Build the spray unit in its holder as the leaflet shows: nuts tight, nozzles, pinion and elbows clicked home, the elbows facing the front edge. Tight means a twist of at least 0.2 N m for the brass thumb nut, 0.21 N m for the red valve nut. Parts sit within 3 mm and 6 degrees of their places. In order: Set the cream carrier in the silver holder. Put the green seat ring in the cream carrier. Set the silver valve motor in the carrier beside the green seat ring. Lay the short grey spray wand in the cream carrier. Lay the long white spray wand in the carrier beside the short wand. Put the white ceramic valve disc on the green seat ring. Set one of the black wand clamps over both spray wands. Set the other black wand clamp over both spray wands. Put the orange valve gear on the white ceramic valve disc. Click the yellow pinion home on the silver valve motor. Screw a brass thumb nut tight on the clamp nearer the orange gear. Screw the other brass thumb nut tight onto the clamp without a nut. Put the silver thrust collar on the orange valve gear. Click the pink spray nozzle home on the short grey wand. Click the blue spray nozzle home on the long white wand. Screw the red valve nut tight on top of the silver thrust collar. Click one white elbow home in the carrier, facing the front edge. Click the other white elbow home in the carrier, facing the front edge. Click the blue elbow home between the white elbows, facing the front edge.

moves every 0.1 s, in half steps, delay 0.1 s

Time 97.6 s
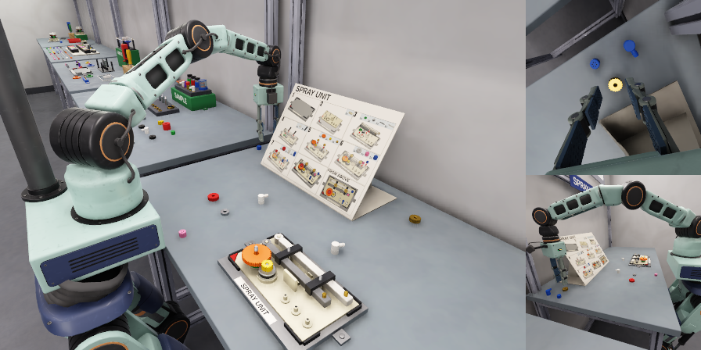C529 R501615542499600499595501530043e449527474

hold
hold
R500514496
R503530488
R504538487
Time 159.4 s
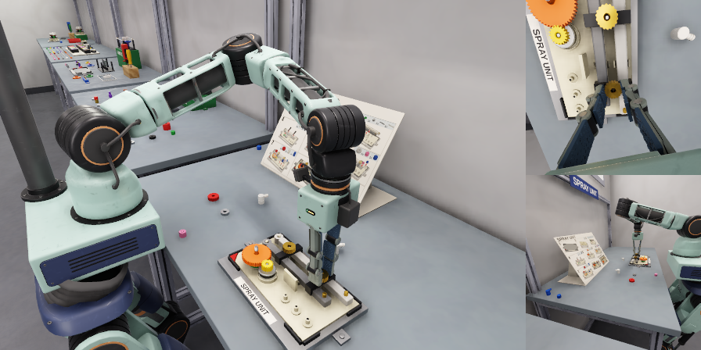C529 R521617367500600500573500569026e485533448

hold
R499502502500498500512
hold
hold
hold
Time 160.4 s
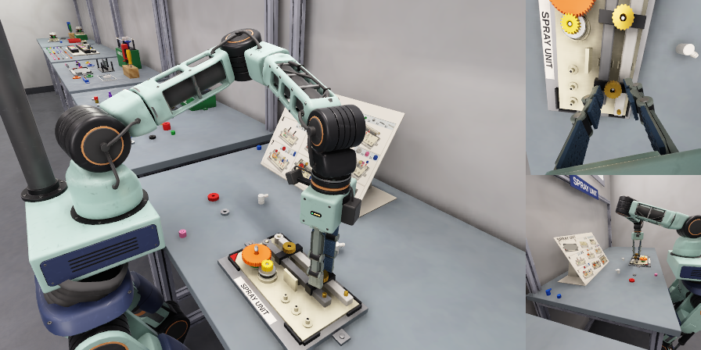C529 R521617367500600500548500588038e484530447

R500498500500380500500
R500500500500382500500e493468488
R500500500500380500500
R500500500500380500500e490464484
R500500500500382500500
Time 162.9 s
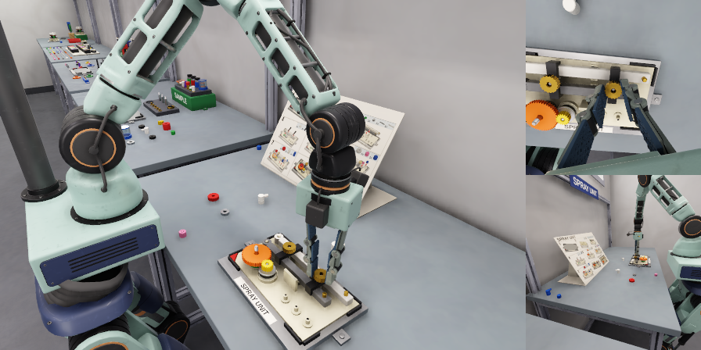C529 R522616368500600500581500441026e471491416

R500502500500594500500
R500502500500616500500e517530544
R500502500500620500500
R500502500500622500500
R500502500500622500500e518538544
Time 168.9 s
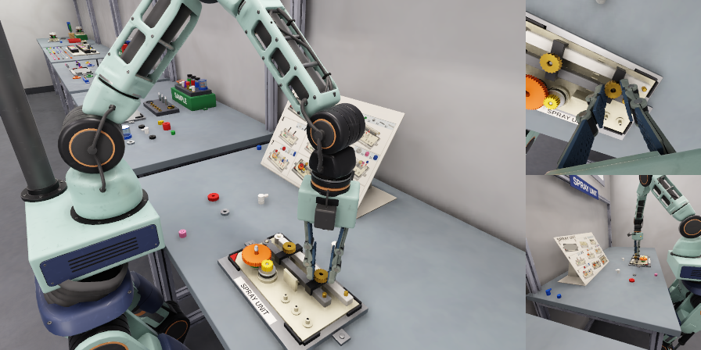C529 R522616368500600500596500471026e471490414

R500502500500570500500
R500502500500600500500e514520536
R500502500500612500500
R502502501500612500500e515528543
R502500501498612499500
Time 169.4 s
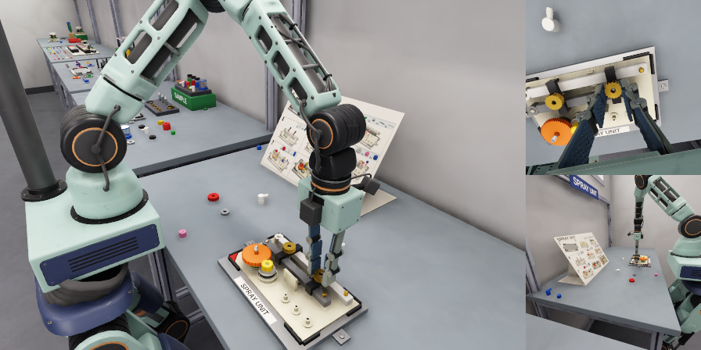C529 R522616368500600500558500419026e473494420

R502500501498612499500
R502500501498612499500e514534540
R502500501498610499500
R502500501498610499500e515538538
R502500501498612499500
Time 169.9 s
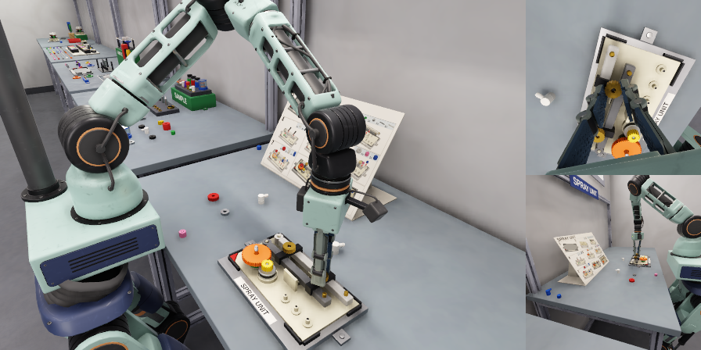C529 R521617368500600501450501414026e477502430

R502500501498612499500e514540536
R502500501499612502500
R500500500499612502500
R500500500500612500500e511540528
R500500500499610502500
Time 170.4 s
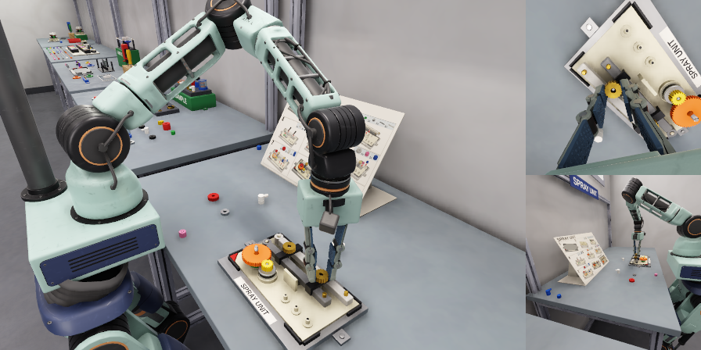C529 R521617368500600501400500501026e480512438

R500500500499612502500
R500500500499612502500e510538520
R500500500500612500500
R500500500500612500500e509538518
R500500500500610500500
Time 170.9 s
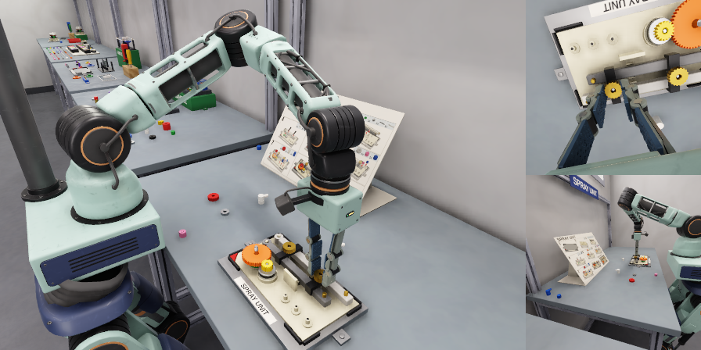C529 R521617368500600500442500581026e483522444

R500500500500610500500
R500500500500596500500e506528510
R500500500499568502500
R500500500499538502500
R499500502500518500500
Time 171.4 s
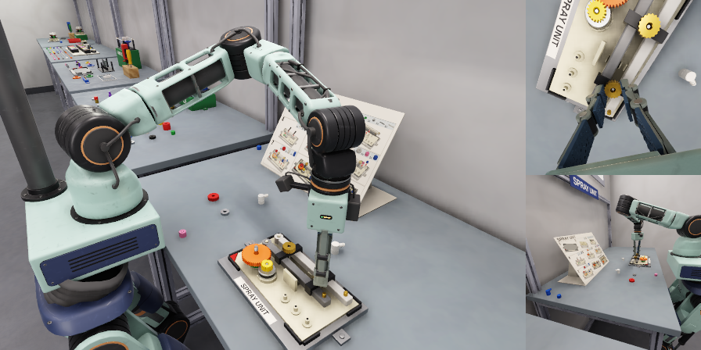C529 R521617367500600500525500597026e484529447

R499500502
hold
hold
R499500502500502500513
hold
hold
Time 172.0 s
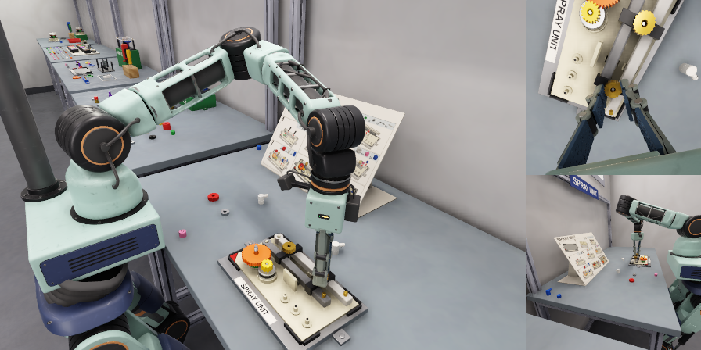C529 R521617367500600500532500595030e484530447

hold
R500488500500498500500
R498466504500496500500
R494456526500480500500
R486464560500452500500e451470541
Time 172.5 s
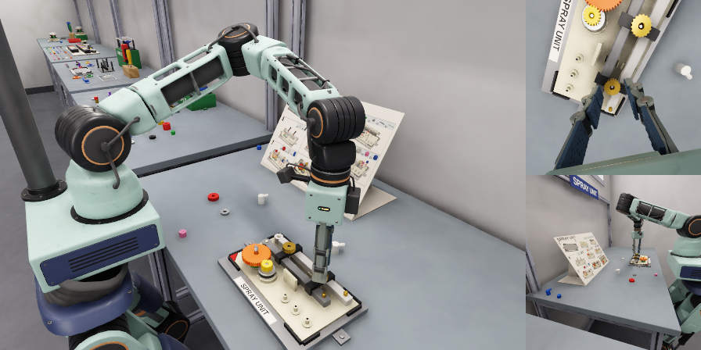C529 R521612368500600500530500595039e483528447

R479478585500430500500e435472557
R474494599500420500500e425474559
R475504601499418502500e420474555
R476508604501416503500e419474548
R475508601501416503500e421476539
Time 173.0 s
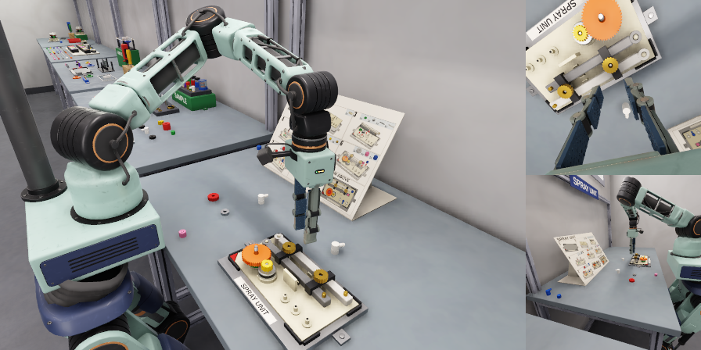C529 R515609393501600499463501593039e465520461

R475508601502414501500e416476535
R476508604502416501500e417476529
R477506602502416501500e421476522
R475506601500416500500e423480516
R475508601500416500500
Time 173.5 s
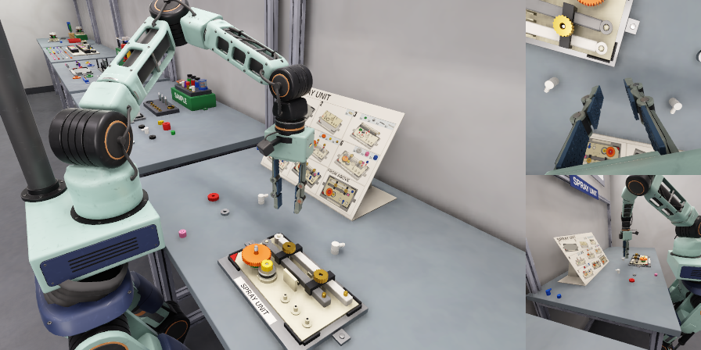C529 R509611421500600500407500537039e442514470

R477508602502418501500
R477508598502422501500
R481514580502440501500e461496503
R487524554502466501500
R494524526500486500500
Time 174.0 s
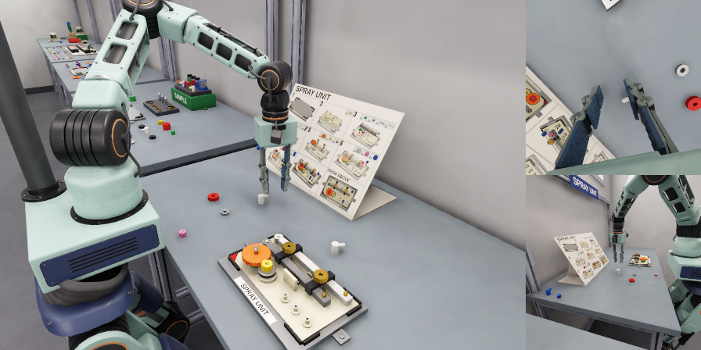C529 R503614446500600500404500472039e425510472

hold
R499502502
R500500500502502501500
hold
B496501500
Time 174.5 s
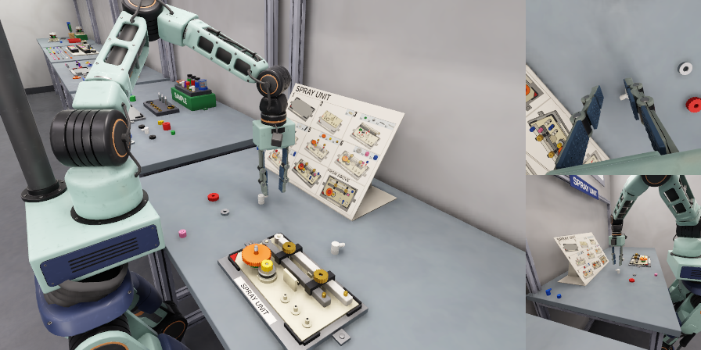C529 R502616448500600500405500469039e424511473

B485505500
R500498500 B471511500
B458516499
B450518499
B450518499
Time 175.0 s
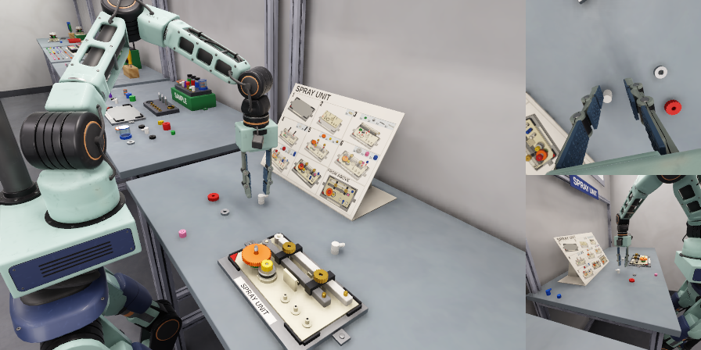C529 R488616444500600500405500469039e413511470

B455516499
B466513499
B481507500
hold
R504502500
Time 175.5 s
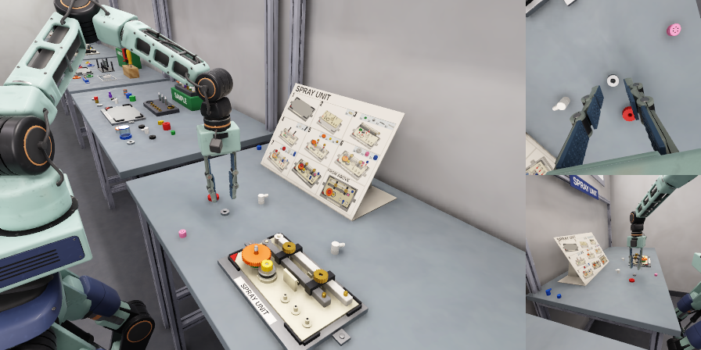C529 R468616440500600500405500469039e391511465

hold
hold
hold
R499516502
R496532503
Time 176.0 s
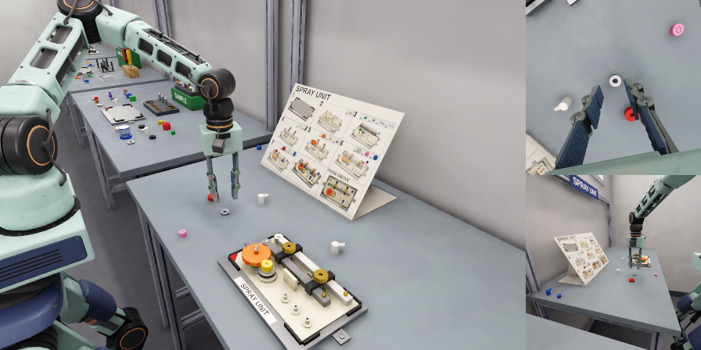C529 R470616440500600500405500469039e392511465

R497540501
R497540501
R497534501
R498526499
R500514500
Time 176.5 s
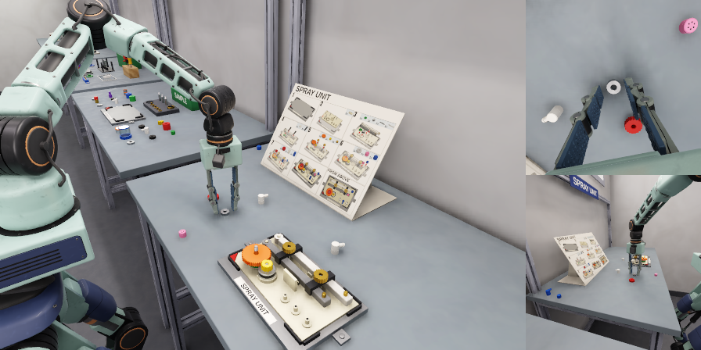C529 R469626440500600500405500469039e395514466

hold
hold
R498500499500500500462
hold
R500500500
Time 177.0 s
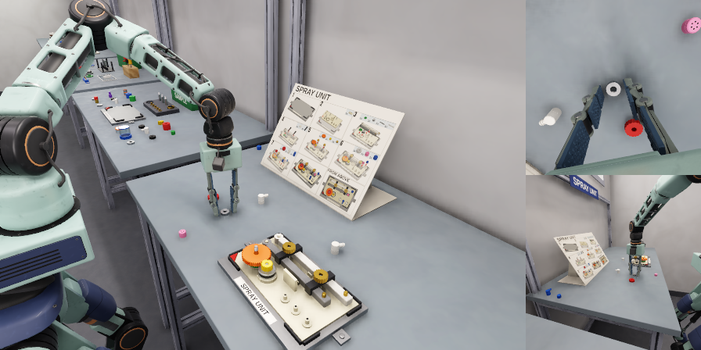C529 R469628440500600500405500469032e395515467

hold
hold
hold
R500496500e496504503
R500482500e491498500
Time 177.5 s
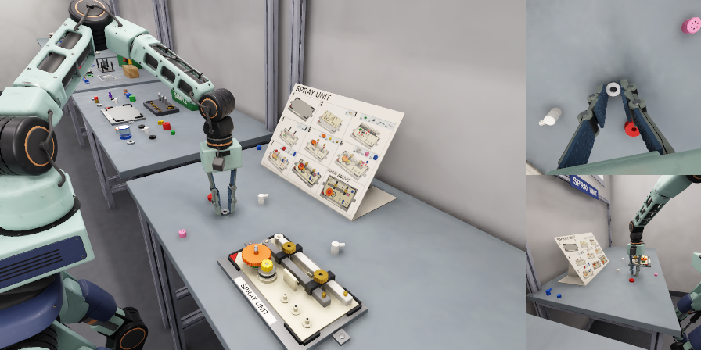C529 R469627440500600500405500469023e395515467

R500468500
R500462500
R500468500
R500482500
hold
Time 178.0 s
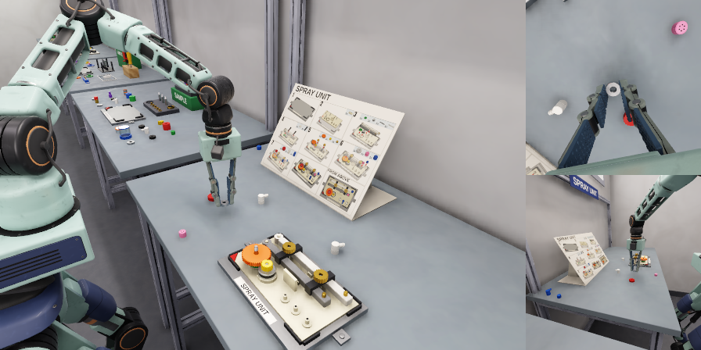C529 R469620440500600500405500469023e392512465

hold
R500500500
R500496500
R501476498
R503456490500498500500
R514452462500490500500e511476481
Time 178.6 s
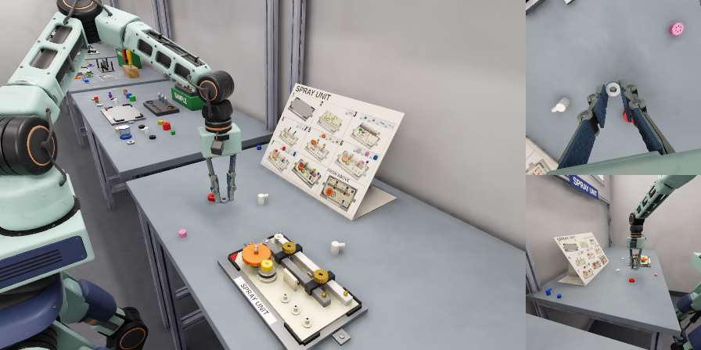C529 R469616440500600500405500469023e392511465

R528460432500480500500e538474476
R538476412502476501500e559472469
R540488404500474500500e571478463
R539492399497472501500e573482459
R539492399497472501500e572484457
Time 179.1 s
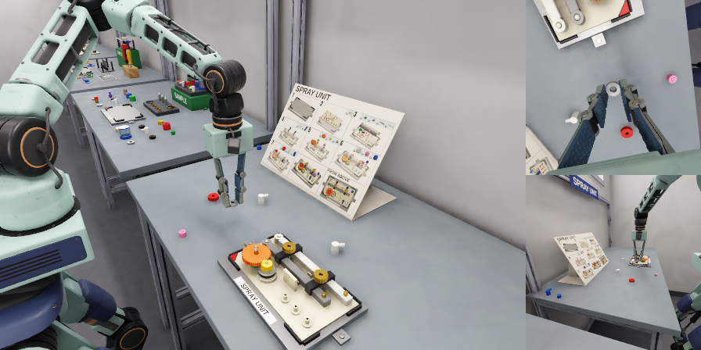C529 R477608419500600501413500450023e403503457

R539492401500472500500e571486454
R539492401501472498500e568490451
R538494403498472499500e566494450
R535498413498476499500e561498452
R526510437498484499500e548506465
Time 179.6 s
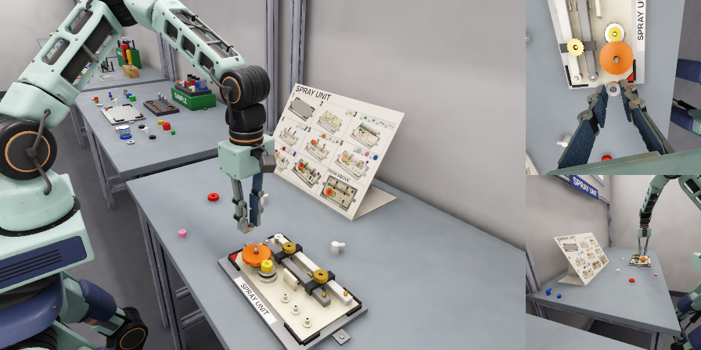C529 R488607392499600500429500430023e423500444

R515520460e534510481
R507516486498498499500e516508494
R502506496e504502500
Re499500502
hold
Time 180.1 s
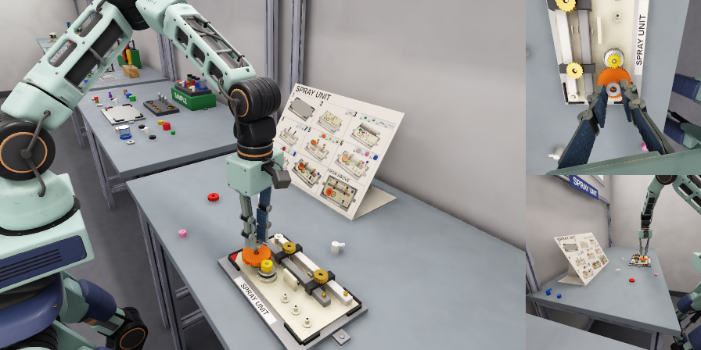C529 R491609385500600500433499426023e431502438

hold
R498502499
R498504499
R498508499
R500512500
R500518500
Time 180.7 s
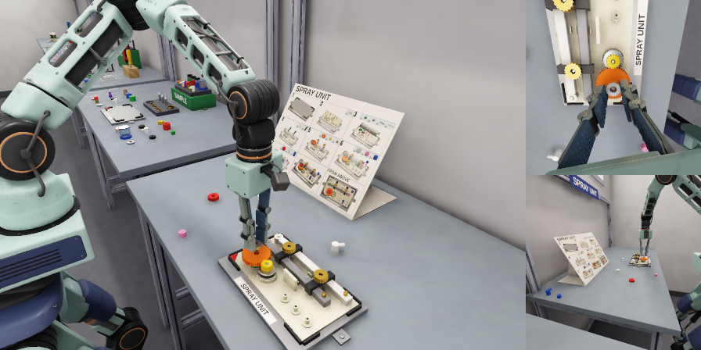C529 R490611385500600500433500426023e431502438

R500522500
R500522500
R500516500501500498500
R500510500
hold
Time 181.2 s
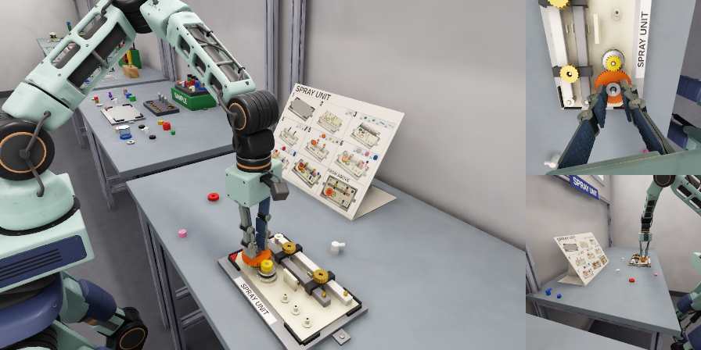C529 R490615385500600500433500426023e433503438

hold
R500506500500500500510
R500506500500500500506
hold
hold
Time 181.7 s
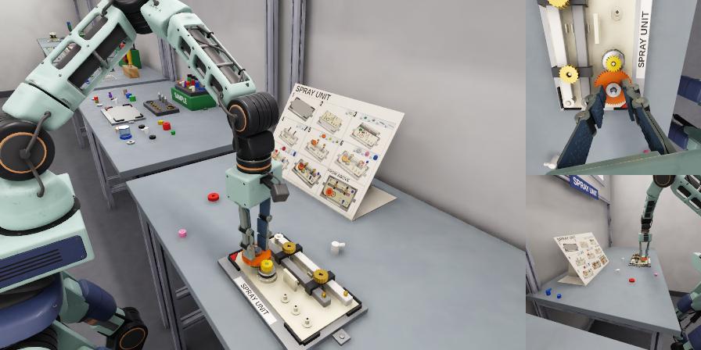C529 R490616385500600500433500426029e433504438

R500490500
R497472501500498500500
R483460512502494501505e471480506
R460464532503486504500
R440478547502478505500
